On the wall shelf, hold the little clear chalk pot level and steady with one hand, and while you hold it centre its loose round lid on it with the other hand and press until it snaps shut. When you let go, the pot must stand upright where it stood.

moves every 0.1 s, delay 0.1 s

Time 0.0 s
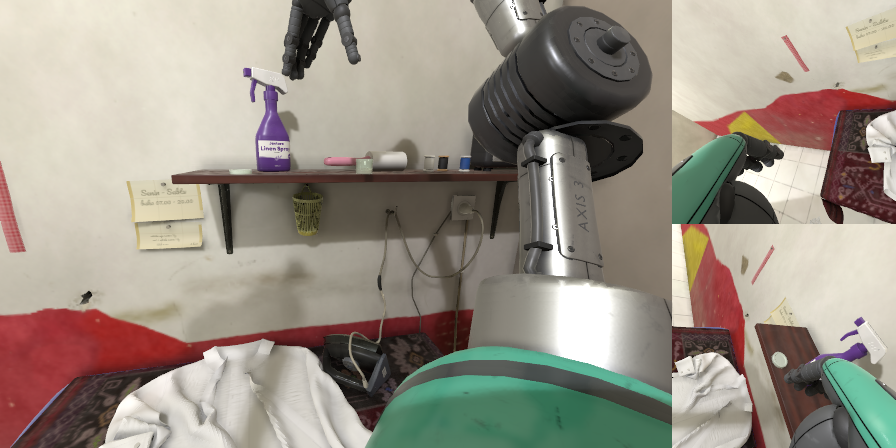C515 R495470357500600500417500555096t515488623i521606624m504606625r487607622l472604602e546490311 L427470273500600501584500445096t515512623i521394624m504394625r487393622l472396602e450482200

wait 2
Ri501500500r500489501l500498501
Ri502500500m501500500r500458494l502476507
Rm502500500r502437467l506446496
Rm502500500r503451448l507440468
Ri501500500l505464455
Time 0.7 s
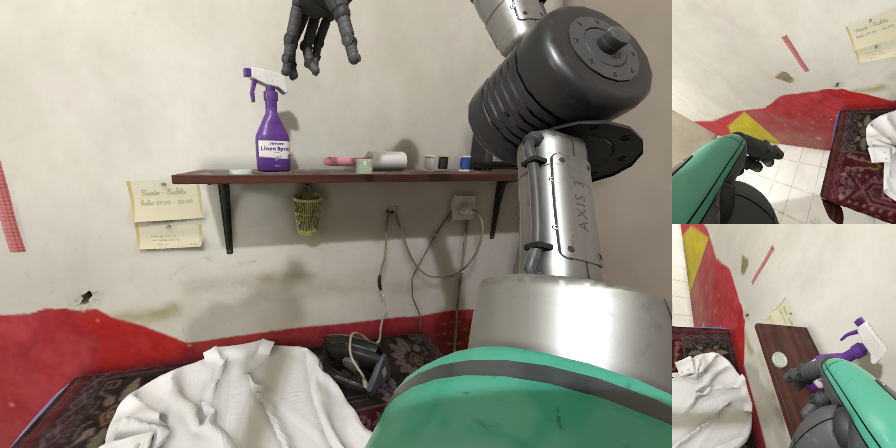C515 R495470357500600500417500555096t515488623i523605624m505606625r488560612l474574609e546490311 L427470273500600501584500445096t515512623i521394624m504394625r487393622l472396602e450482200

Rl501490466
Rl500501485
Ri500498501r500501495l500501494 Lm500501500r500501500
R501501502500501500500t500506501i500491501m500494500 L502502503501500499500t500494501i500506501m500506500r500506500l500504502
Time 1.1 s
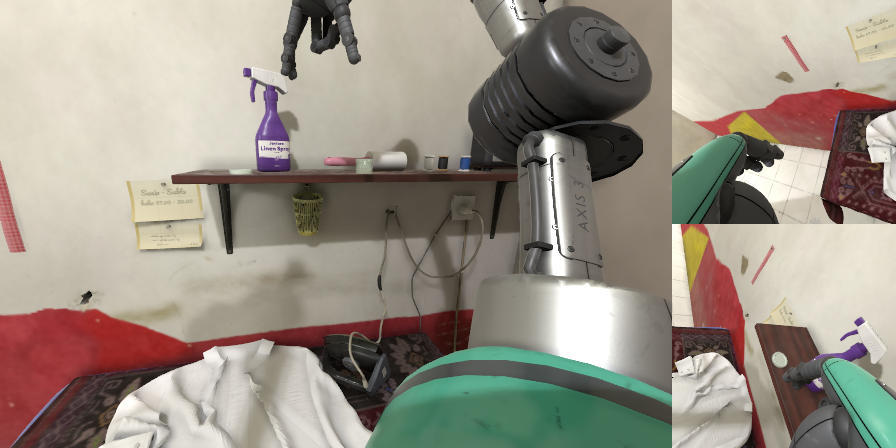C515 R495470357500600500417500555096t515488623i524605624m506606625r490539570l478538562e546490311 L427470273500600501584500445096t515512623i521394624m504394625r487393622l472396602e450482200

R503503505500502500500t500511501i500486501m500488500 L505505507503500496500t500489501i500511501m500512500r500512500l500509504
R504504508500503500500t500512501i500488500m500488500 L509509513507501493500t500488501i500512501m500512500r500512500
R505505510500504500500t500512500i500490500m500488500 L513512519510501490500t500487500i500512500m500512500r500512500l500504502
R506506512500505500500t500505500i500496500m500490500 L516516524511502488500t500498500i500501500m500501500r500506500l501505503
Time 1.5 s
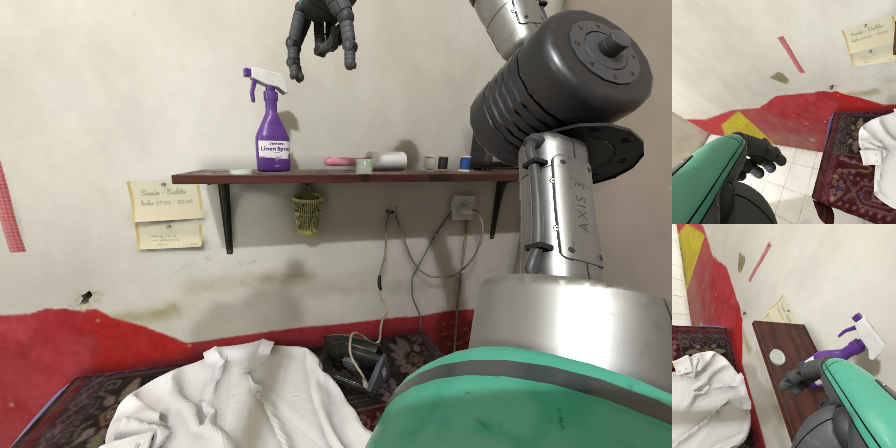C515 R496471359500600500418500557080t515498624i524591626m506595625r490540566l479539560e547491311 L429472276505600505584499445081t515502624i521406626m504405625r488405622l472404606e448483199

R507508515500507500500t500506500i500496500m500495500 L518518526512502487500t500488500i500505500m500503500r500506500l501508503
R509509518500508500500t500503500i500501500m501500500 L519518527513502486500t500497500i500502500m500503500r500502500
R510510520500508500500t500512500i500496500m500497500r500500498l500500499 L519518527514501486500t500496500i500504500m500505500r500503500l500504501
R511510521500509500500t500502500i500499500m500498500r499500500l501500500 L519519528514501486500t500499500i500500499m500501500
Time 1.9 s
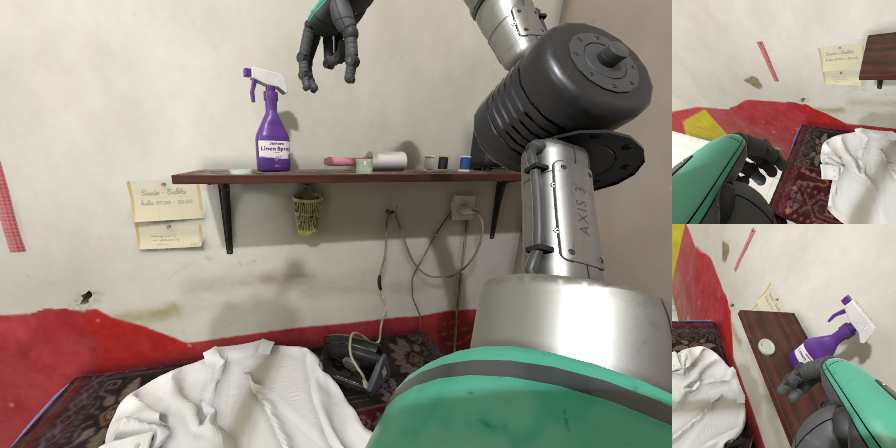C515 R498475365500600500423500564065t515506624i524586626m506587625r490540566l479539560e549493312 L437479287522595521581494442065t515491625i521412626m504411625r488413622l473411609e441484195

R510511522501509500500t500508500i500496500m500495500r500500499l500500499 L519519528514502486500t501484499i500507500m500503500
R511512522501510500500t500497500i500501500m500501500r500500501l500500501 L519519528514502486500t499500500i500502500
R511512523500510500500m500501500 L519519528514502485500t500504500
R511511522500510500500 L519520528513502485500
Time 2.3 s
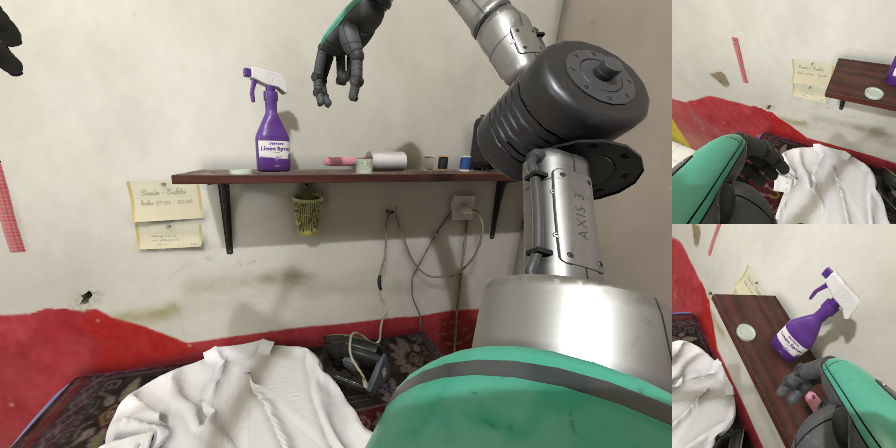C515 R503479373500600500432500574056t515513624i524584626m506584625r490540565l478539559e551495315 L445486299541583538578490439053t516483624i521417625m504414625r488414622l473413609e433488193

R511512523500510500500t500498500 L519520528513502486500t500503500
R512512523501509500500 L519521528514501486500
R512512523500509500500 L519521529514501486500e489509504
R512511522500510500500 L520521529513502486500e492508507
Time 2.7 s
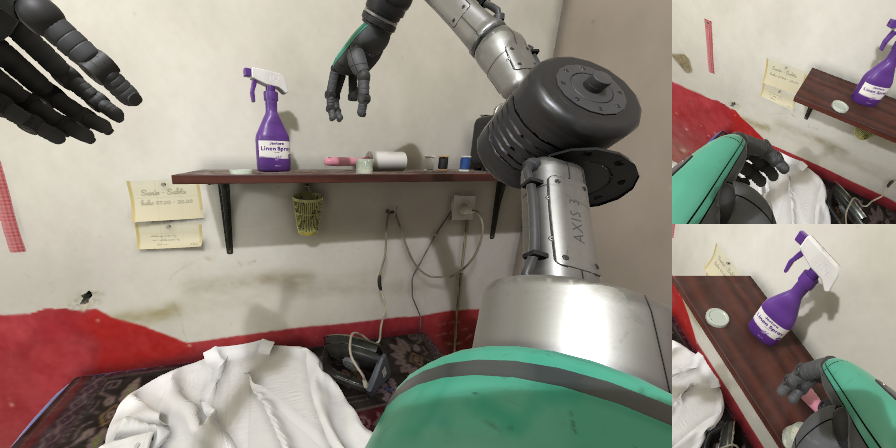C515 R507484383500600500443500582061t515509624i524585626m506585625r490540566l478539560e552497317 L454493311557565550574486435060t515491625i521415625m504415625r488414622l473413609e426493193

R511512522500510499500 L520520529513502486500
R511512522501509499500 L520521529514501486500
R510511521501509500500 L519521529514501486500
R510510520500509500500 L520521530514501486500
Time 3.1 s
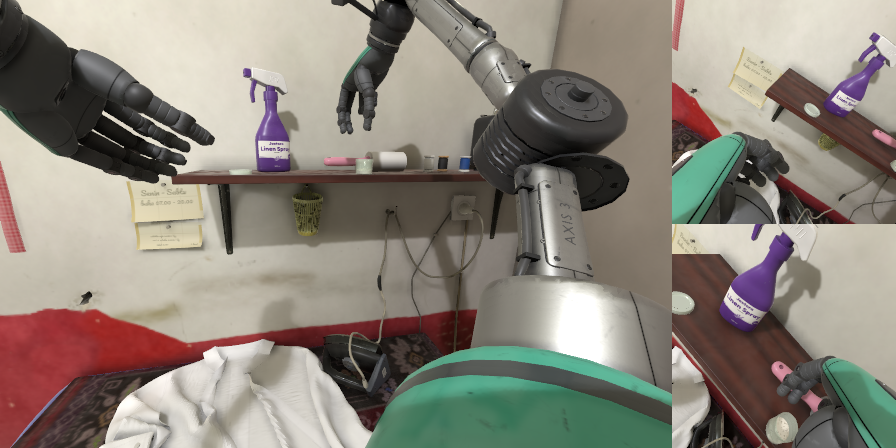C515 R512489392500600500454500589061t515509624i524585626m506585625r490540566l478539560e552499319 L462501323569542559570484430061t515491625i521415625m504415625r488414622l473413609e423496197

R510510520500509500500 L521521530513501486500e527487518
R509509518500507500500 L522521528512502487500e555472519
R508508514501506500500 L519520526512502488500e571471523
R507506511501505500500 L515515522510501490500e560483524
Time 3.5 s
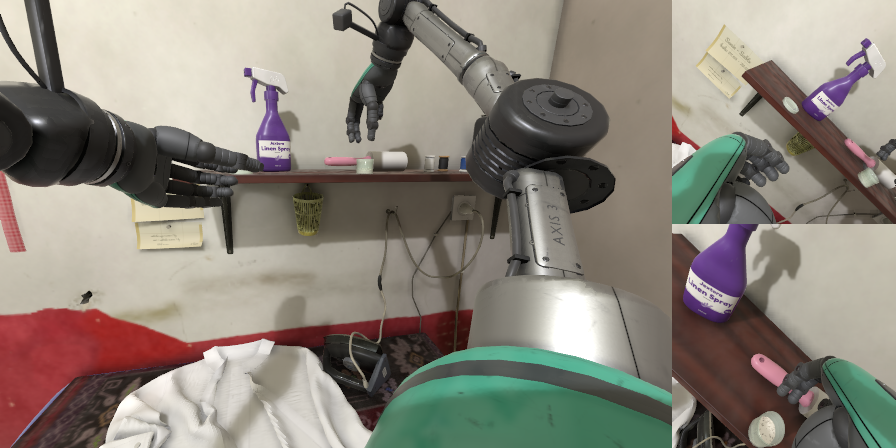C515 R515493400500600500465500594061t515509624i524585626m506585625r490540566l478539560e551500321 L471508335576517563565484425061t515491625i521415625m504415625r488414622l473413609e433492204

R506505509500504500500 L508508518509499492500e534498522
R503503506500503500500 L505505510506499495500e513503514
L500503504e505502506
Le502500502
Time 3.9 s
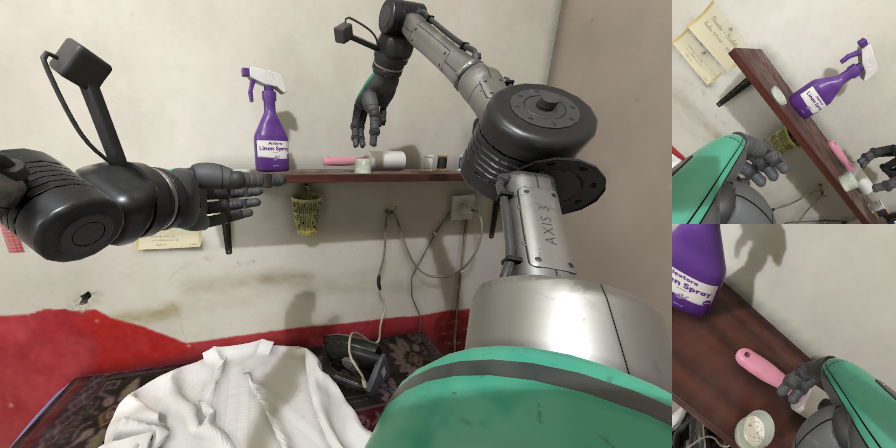C515 R517496404500600500471500596061t515509624i524585626m506585625r490540566l478539560e549501321 L476513342578500562562486423061t515491625i521415625m504415625r488414622l473413609e448488212

hold
hold
hold
R501500501
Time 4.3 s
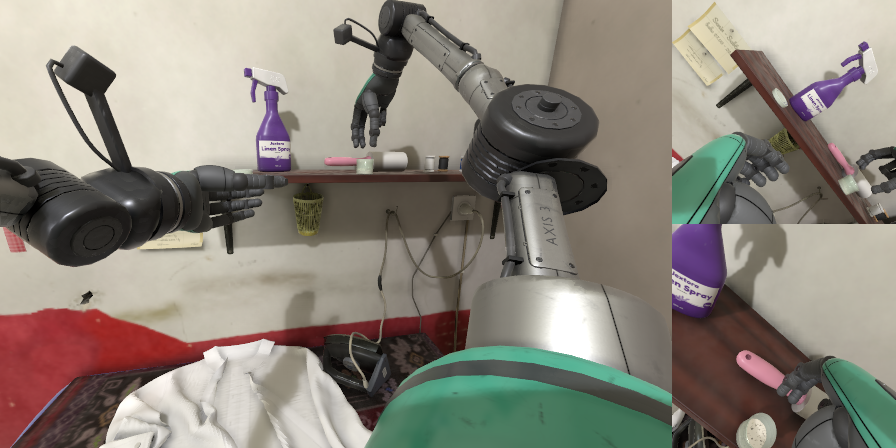C515 R517496404500600500471500596061t515509624i524585626m506585625r490540566l478539560e550501322 L476513343578500563562486423061t515491625i521415625m504415625r488414622l473413609e449489213

L501500500
R500499500 L501500500
L501500500
hold
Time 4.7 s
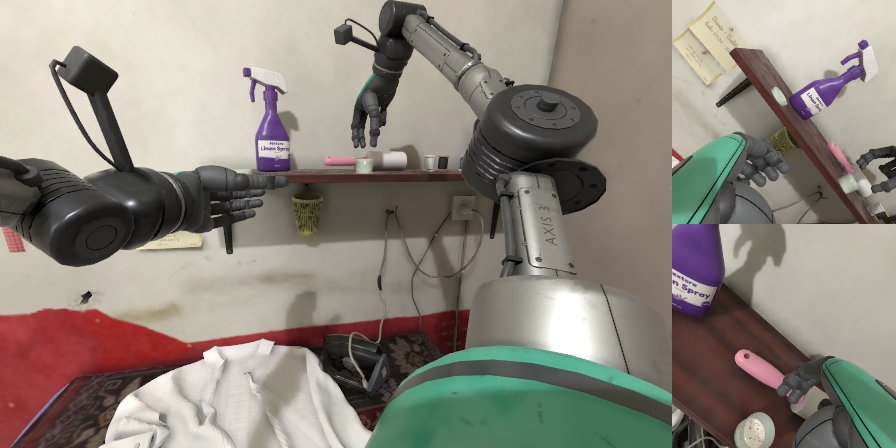C515 R518496404500600500471500596061t515509624i524585626m506585625r490540566l478539560e549501322 L476513343578500563562486423061t515491625i521415625m504415625r488414622l473413609e450488213

hold
hold
R500505499t500503500i500498500m500497500
R499511498t500504500i500499500m500498500l500500499
R500517498t501516499i500493500m500492499r500501498l501501498
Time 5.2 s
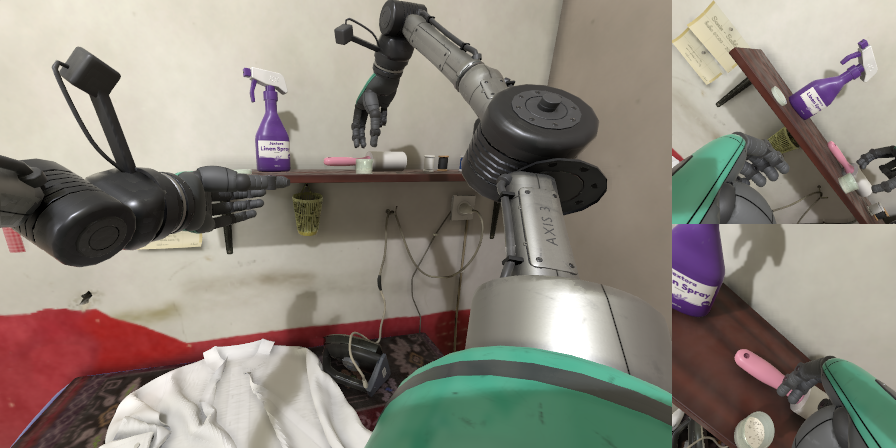C515 R518496404500600500471500596060t515509625i524585626m506585625r490540566l478539560e550501322 L477513343578500563562486423061t515491625i521415625m504415625r488414622l473413609e450488213

R500519499t500501500i500497500m500498500r500501500l501500500
R500517499t500510499i500494499m500494499r500500499l500500499
R500512499t499494500i500501499m500502500r500500501l500500501
R499506500i500502500
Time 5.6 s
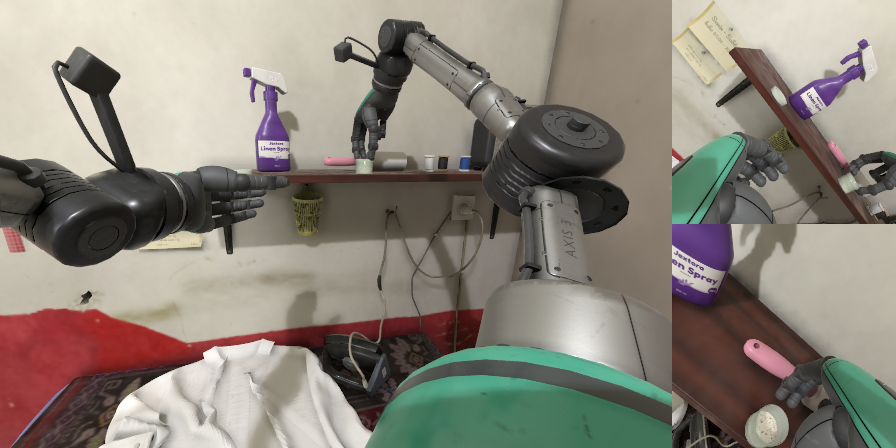C515 R517503403500600500471500596046t515518624i523579625m506579625r490541565l479539559e558506322 L477513343578500563562486423061t515491625i521415625m504415625r488414622l473413609e450488213

R499502500r500500501
hold
hold
hold
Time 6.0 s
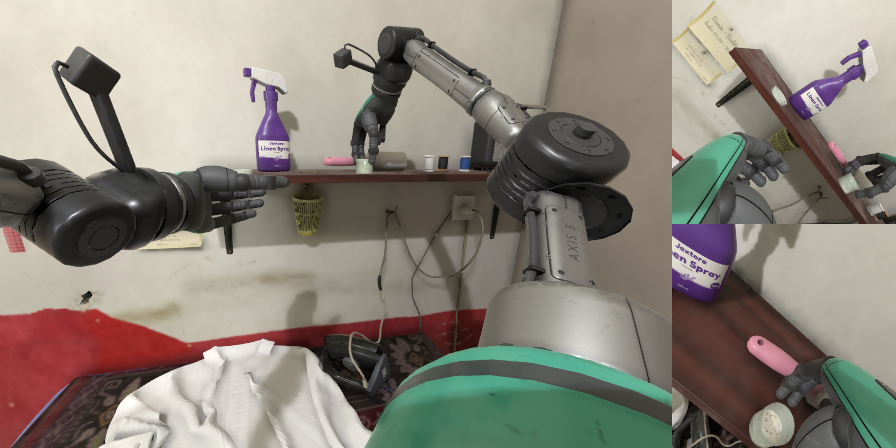C515 R517505403500600500471500596053t514513624i524581625m506581625r490540566l479539560e559507323 L477513343578500563562486423061t515491625i521415625m504415625r488414622l473413609e450488213

hold
hold
R499499499
hold
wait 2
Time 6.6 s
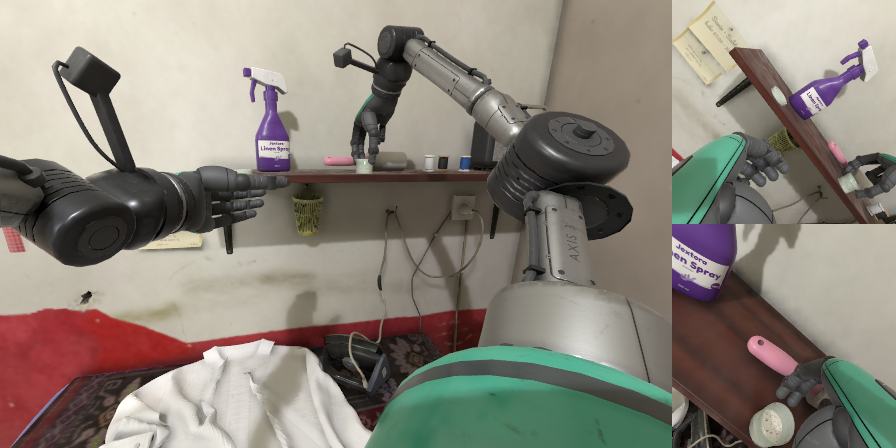C515 R517505403500600500471500596053t514513624i524581625m506581625r490540566l479539560e559507322 L477513343578500563562486423061t515491625i521415625m504415625r488414622l473413609e450488213

Rt501504500i500497500m500498500
Rt501506500i500495500m500496500
Ri500495500m500495500
Rt500504500i500495500m500496500
Rt500504500i500495500m500496500
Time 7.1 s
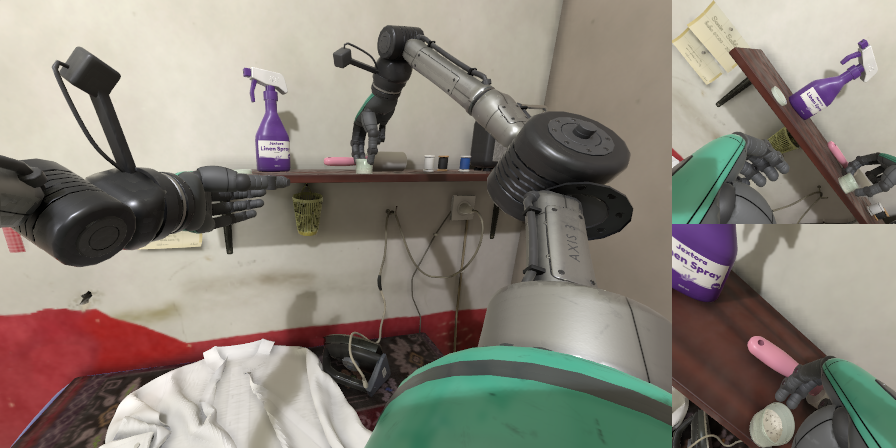C515 R517505403500600500471500596044t515518624i524577625m506577625r490540566l479539560e559507322 L477513343578500563562486423061t515491625i521415625m504415625r488414622l473413609e450488213

Ri500495500m500496500
Rt500503500i500495500m500496500
Rt500504500i500495500m500496500
Rt500499500i500500499m500496501
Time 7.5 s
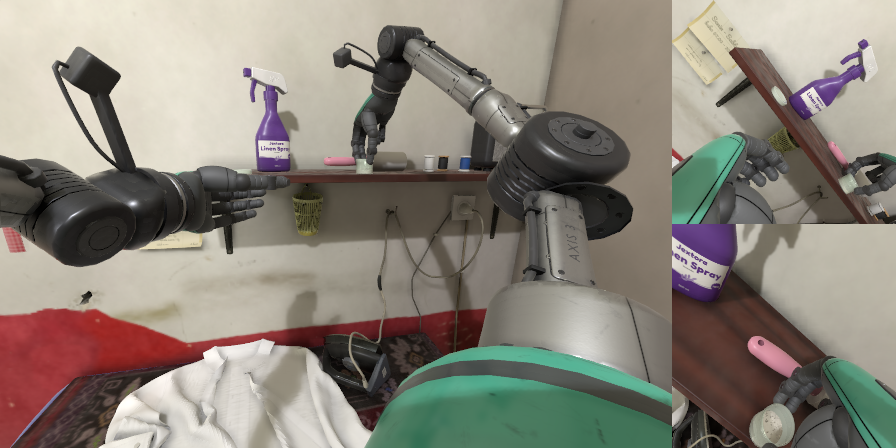C515 R517505403500600500471500596036t515521624i524572626m506572625r490540566l479539560e559507323 L477513343578500563562486423061t515491625i521415625m504415625r488414622l473413609e450488213

Ri500501500m500496501
Rt500505499i500496499m500499499
Rt501513498i499493499m500498498r500500497l500500498
R500499500l501500497
